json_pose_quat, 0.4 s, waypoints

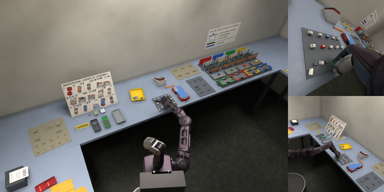R 695 -148 854, 3 -2 -100, 89 -45 4, 4, tips 13 26 104, 13 48 105, 6 37 56, -8 35 49, -18 34 45. Base. Camera -558 129 2276, 70 -4 -72, -5 -100 1
{"arm": {"position": [0.695, -0.148, 0.854], "rotation": [0.016, 0.851, 0.524, 0.008], "gripper": 0.004, "thumb": [0.013, 0.026, 0.104], "index": [0.013, 0.048, 0.105], "middle": [0.006, 0.037, 0.056], "ring": [-0.008, 0.035, 0.049], "little": [-0.018, 0.034, 0.045]}, "base": [0.000, 0.000, 0.000]}

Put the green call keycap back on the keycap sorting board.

{"arm": {"position": [0.699, -0.149, 0.854], "rotation": [0.014, 0.823, 0.568, 0.009], "gripper": 0.000, "thumb": [0.013, 0.034, 0.102], "index": [0.014, 0.043, 0.103]}}
